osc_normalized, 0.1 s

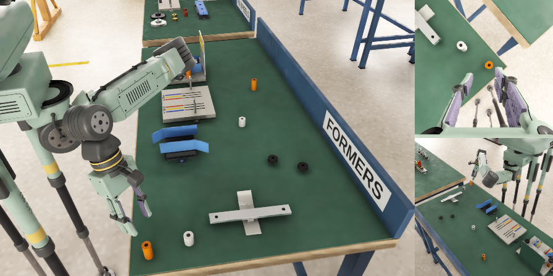R 405 -289 104, 19 -23 -95, -73 -69 2, 45. Base. Camera 487 -764 687, 14 77 -63, 98 -21 -4

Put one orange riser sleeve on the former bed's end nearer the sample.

[0.000, -0.030, -0.025, 0.001, -0.007, -0.025, 0.26, 0.000, 0.000, 0.000]
